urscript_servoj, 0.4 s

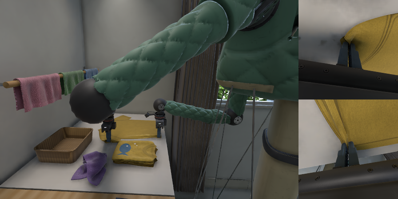R joints -1 6 -37 108 5 -103 7, 483 31 15, 0 0 -100, 53 -85 0, 4. L joints 43 44 -74 92 56 -73 80, 702 265 15, -1 0 -100, 53 -85 0, 4. Torso joints 937. Base. Camera 35 839 494, 53 -81 -25, -83 -56 3
servoj([-0.0150, 0.1091, -0.6539, 1.8836, 0.0828, -1.8006, 0.1231]) # right
rq_move(246) # right
servoj([0.7485, 0.7694, -1.2933, 1.6026, 0.9763, -1.2805, 1.3933]) # left
rq_move(245) # left
set_torso([0.937])
set_base([0.000, 0.000, 0.0000])

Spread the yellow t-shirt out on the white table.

servoj([-0.0158, 0.1148, -0.6509, 1.8835, 0.0839, -1.7911, 0.1196]) # right
rq_move(255) # right
servoj([0.7483, 0.7637, -1.2942, 1.5963, 0.9742, -1.2792, 1.3928]) # left
rq_move(241) # left
set_base([0.000, 0.000, -0.0001])
